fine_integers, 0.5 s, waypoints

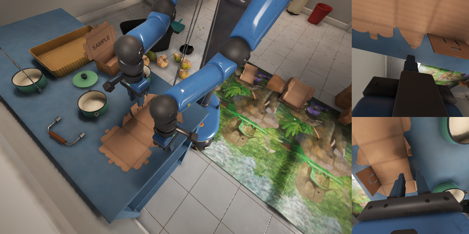R 538 -19 85, 1 -1 -100, 5 -100 1, 30. L 578 193 26, -2 16 -99, -99 -10 1, 0. Base. Camera 768 309 593, -46 -27 -85, -64 76 10
53807,-1932,8494,31342,827,107,3000,57840,19258,2567,-22474,20289,1929,0,0,0,0

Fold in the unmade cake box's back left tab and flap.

53546,-1875,2705,31342,1238,96,3000,57860,19287,2328,-22192,20569,1929,0,-16,15,1
